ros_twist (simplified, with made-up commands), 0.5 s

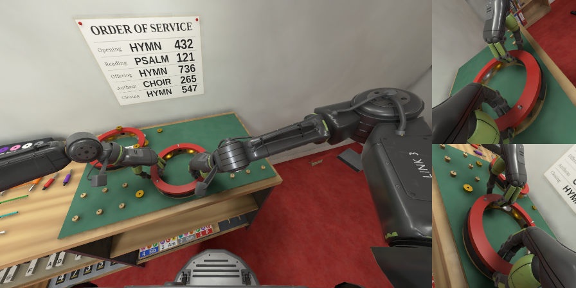R 376 53 58, 3 0 -100, 59 81 2, 21, tips 15 29 123, 23 65 125, 6 65 125, -10 43 56, -22 42 51. L 390 230 59, 3 -1 -100, -47 88 -3, 22, tips 15 -30 123, 24 -67 125, 7 -67 125, -10 -42 56, -22 -41 51. Base. Head 0 46. Camera 103 2 516, 70 0 -72, 0 -100 0

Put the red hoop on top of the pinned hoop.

right_twist: {linear: {x: -0.001, y: -0.001, z: -0.003}, angular: {x: 0.00, y: 0.00, z: 0.00}}
right_gripper: {position: 0.006}
right_thumb: {thumb_x: 0.000, thumb_y: 0.000, thumb_z: 0.000}
right_index: {index_x: 0.000, index_y: 0.000, index_z: 0.000}
right_middle: {middle_x: 0.000, middle_y: 0.000, middle_z: 0.000}
right_ring: {ring_x: 0.000, ring_y: 0.000, ring_z: 0.000}
right_little: {little_x: 0.000, little_y: 0.000, little_z: 0.000}
left_twist: {linear: {x: 0.000, y: 0.002, z: -0.003}, angular: {x: 0.00, y: 0.00, z: 0.00}}
left_gripper: {position: 0.027}
left_thumb: {thumb_x: -0.001, thumb_y: 0.037, thumb_z: 0.010}
left_index: {index_x: 0.002, index_y: -0.026, index_z: 0.004}
left_middle: {middle_x: 0.001, middle_y: -0.026, middle_z: 0.007}
left_ring: {ring_x: 0.000, ring_y: 0.002, ring_z: 0.000}
left_little: {little_x: 0.000, little_y: 0.000, little_z: 0.000}
cmd_vel: {linear: {x: 0.000, y: 0.000}, angular: {z: 0.000}}
head: {pan: 0.00, tilt: 0.00}
